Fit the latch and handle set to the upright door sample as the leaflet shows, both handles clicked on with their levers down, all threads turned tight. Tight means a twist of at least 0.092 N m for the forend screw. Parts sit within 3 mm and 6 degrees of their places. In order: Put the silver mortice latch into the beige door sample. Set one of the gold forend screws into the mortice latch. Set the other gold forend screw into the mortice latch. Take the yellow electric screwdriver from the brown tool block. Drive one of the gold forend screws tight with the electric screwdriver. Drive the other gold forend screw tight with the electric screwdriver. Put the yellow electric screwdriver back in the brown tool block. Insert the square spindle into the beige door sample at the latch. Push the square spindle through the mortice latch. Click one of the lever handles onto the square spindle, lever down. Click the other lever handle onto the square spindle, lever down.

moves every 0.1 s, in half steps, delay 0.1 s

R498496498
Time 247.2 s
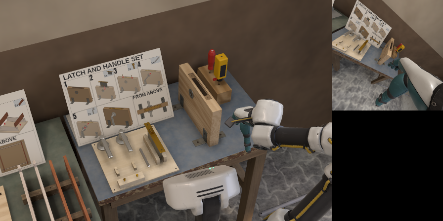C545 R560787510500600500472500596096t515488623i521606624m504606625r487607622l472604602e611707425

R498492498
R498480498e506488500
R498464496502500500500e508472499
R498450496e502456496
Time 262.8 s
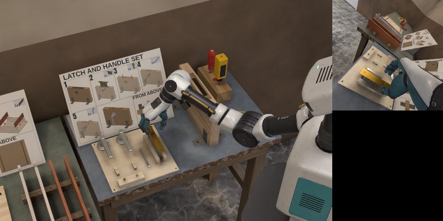C545 R490844567500600499409500459039t515520624i524574625m506574625r490540567l479539560e571801529

R500542500
R500542500
R500536498
R500524496
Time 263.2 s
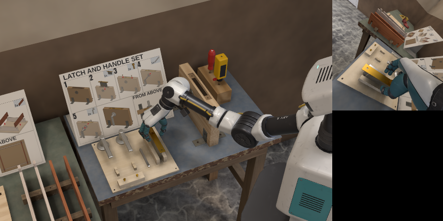C545 R490853567501600500409501459039t515520624i524574625m506574625r490540567l479539560e570801528

R502510496
hold
hold
Rt500504500i500495500m500495500
hold
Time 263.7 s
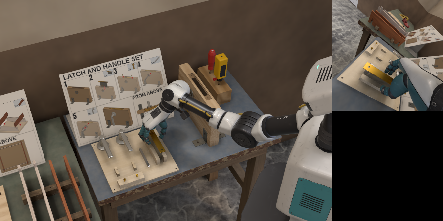C545 R490855567501600500409501459039t515520624i524574625m506574625r490540567l479539560e570801528

Rt500504500i500495500
Rt500503500i500495500m500495500
Rt500503500i500495500
Rt500503500i500495500m500495500
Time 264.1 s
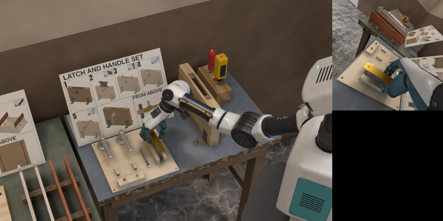C545 R490855567501600500409501459027t515525624i524567625m506567625r490540567l479539560e570801528

Rt500503500i500495500m500495500
Rt500503500i500495500m500495500
Rt500504500i500495500m500495500
Rt500498500i500494500m500495500
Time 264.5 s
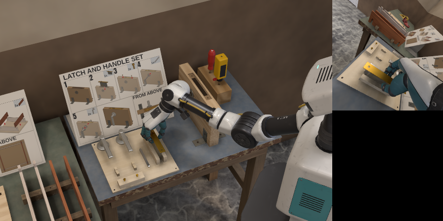C545 R490855567501600500409501459018t515528624i524561626m506561625r490540567l479539560e570801528

Ri500494500m500495500
Rt499500500i500498499m500499500
Rt500509498i499497498m500498498r500500498l500500499
Rt501516496i498494497m499496497r500500497l501500497
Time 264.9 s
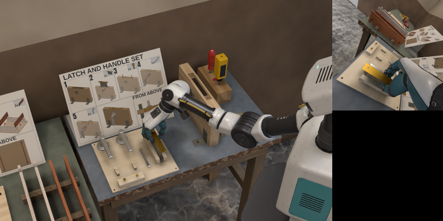C545 R490855567501600500409501459015t515527624i524557626m507558625r490540567l479539560e570801528

Rt502518495i498492497m499493497r500500497
Rt501515496i498491497r500500497l501501497
Ri498490496r500500497l501501497
Rm500492496r500500497
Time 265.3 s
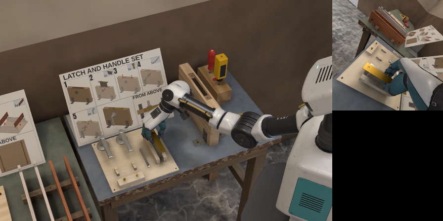C545 R490855567501600500409501459011t515532624i523557625m506558625r490540563l479539556e570801528

Rr500500497l500500498
R502492500
R502474500r500501497l500500498
R502452500
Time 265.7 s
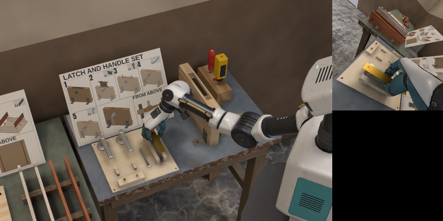C545 R490855567501600500409501459011t515531624i523557625m507557624r490540559l479540554e571801528

R506434504
R517428511i499491497m499493497r500501498l500501499
R532424528
R545426541500500502500
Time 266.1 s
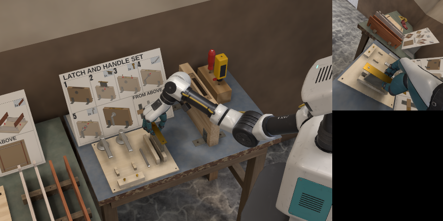C545 R492842569501600500409501459010t515532624i523556625m506557624r490541557l479540552e574801531

R554432550r499501499l500501499
R558434556498500502500
R558432556
R560432556
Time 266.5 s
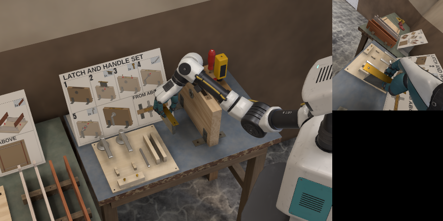C545 R504828581499600500409499459010t515532624i524556625m506557625r490542556l478542551e583797543

R558434554
R558434554498500502500
R560434556
R560434556
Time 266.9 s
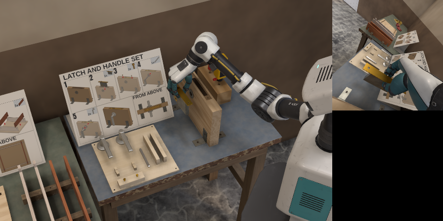C545 R517815594498600499409498459010t514532624i524556625m506557625r490542556l478542551e593790554

R558434554500500502500
R556440550
R552454544498500504500
R543474535496500506500
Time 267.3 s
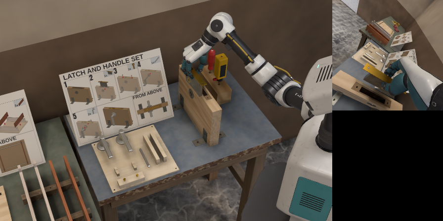C545 R529802606496600499409496459010t514532624i524556625m506557625r490542556l478542551e600780562

R526498520
R508514503500500502500
R500512496
hold
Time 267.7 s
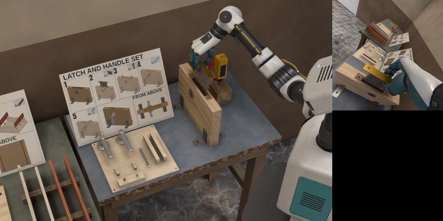C545 R533804610493600497409493459010t514532624i524556625m506557625r490542556l478542551e602779562

R502494496
hold
hold
hold
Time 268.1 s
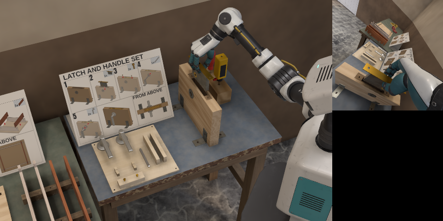C545 R533804610493600497409493459010t514532624i524556625m506557625r490542556l478542551e603779562

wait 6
R502494494
hold
hold
hold
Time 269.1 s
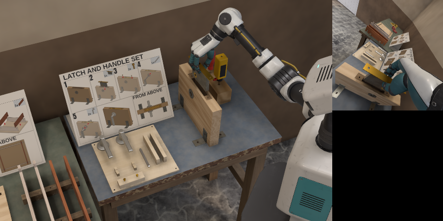C545 R533804610493600497409493459010t514532624i524556625m506557625r490542556l478542551e603780562

R502496496t502511497i499495498m500495498r500501500
R502500496502502502500t502509497m500496498
R502504494504506504500t502508498i499496499
R504504494504506504500t501506499m500497499
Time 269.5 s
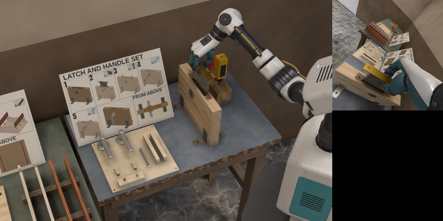C545 R533805610493600498408493460010t515531624i524557625m506557625r490543556l478542551e605781562

R504504494
R502506494
R500506496t501506498
R500506496500502502500m500498498
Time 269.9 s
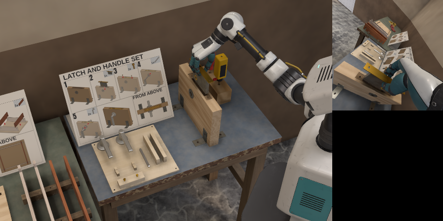C545 R533807609491600500408492462011t515531624i524557625m506557625r490543556l478542551e607782562

R502504496i499496499
R504504496t500506499m500498499r500500501l500500501
R502504496
R500506496
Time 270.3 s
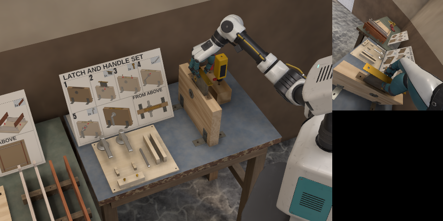C545 R533809609491600500408491463012t515530624i523557626m507557625r490543556l478542551e608783561

R500506496l501500500
R502506496
R502506496
R502506496
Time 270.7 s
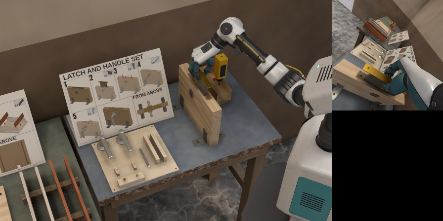C545 R533812609491600500408491463012t514531624i523557626m507557625r490543557l478542552e608784561

R502506496
R502506496
R502504496
R502504498
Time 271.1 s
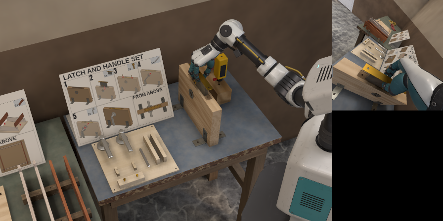C545 R533815609491600500408491463012t514530624i523557626m507557625r490543557l478542552e608785560

R502504498
R502506496
R502506496
R502506496
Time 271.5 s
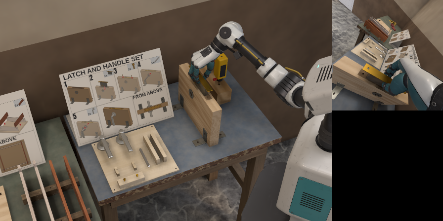C545 R533817609491600500408491463012t514530624i523557626m507557625r490543557l478542552e608785560

R502504496
R502506496
R502506496
R502506496
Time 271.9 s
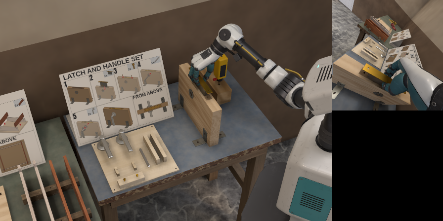C545 R533820609491600500408491463012t514530624i523557626m507557625r490543557l478542552e608786560

R502504496
R502504496
R502504496t502506498i500497498
hold
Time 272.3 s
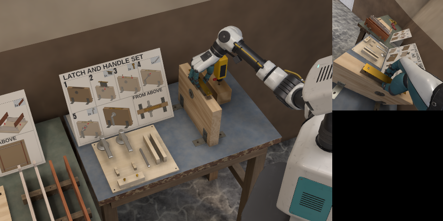C545 R533822609491600500408491463012t514530624i523557626m507557625r490543557l478542552e608787559

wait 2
R502494496t501505499i499497499m499498499
Rt501502500i500499500m500499500
Rt500499500i500501500m500501500
Rt500497500i500503500m501503500
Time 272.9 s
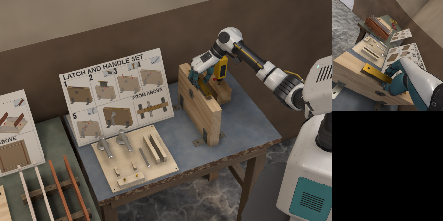C545 R533823609491600500408491463013t515530624i524558625m506558625r490543557l478542552e608787559

R502496496t500495500i500505500m500505500
Rt500491500i500512500m500512500r500500502l500499501
Rt501491500i500512499m499512499r500498506l501498505
Rt501497500i500507500m500507500l500499504
